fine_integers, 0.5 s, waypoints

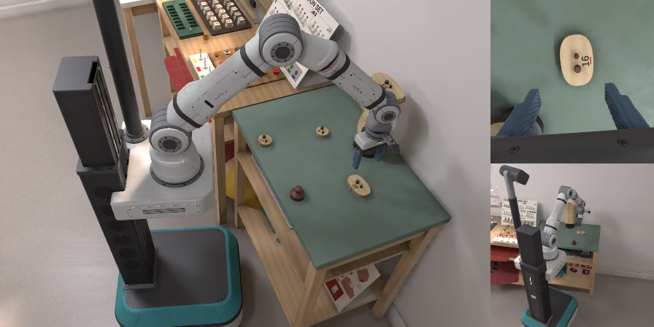R 647 -21 120, 0 0 -100, -94 -33 0, 71. Base. Camera 183 -897 1156, 6 65 -76, 100 -8 1
64732,-2064,11985,-25651,18129,51,7115,0,0,0

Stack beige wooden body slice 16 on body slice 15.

64171,-3261,5088,-25775,17930,-66,7115,1,1,3
